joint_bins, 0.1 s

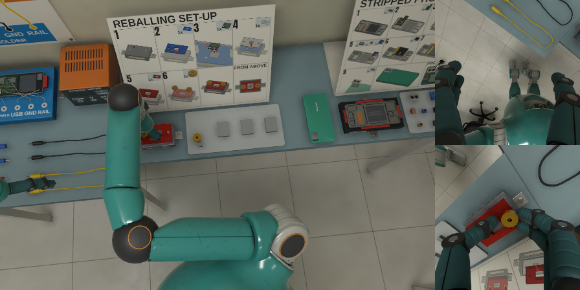R joints 168 -23 130 95 71 89 123, 534 -108 55, 1 1 -100, 91 42 1, 27, tips 0 -22 145, 12 23 147, -12 21 147. L joints 164 70 -87 85 -54 115 -34, 468 194 274, 0 0 -100, 0 -100 0, 126, tips 0 75 145, 12 -74 147, -12 -74 147. Torso joints 277. Base. Camera 162 -96 987, 23 -16 -96, -58 -81 0

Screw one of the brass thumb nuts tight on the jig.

128 129 128 128 128 128 86 59 128 128 128 128 128 128 128 129 128 128 128 128 128 128 128 128 255 128 128 128 128 128 128 128 128 128 128 128 128 128
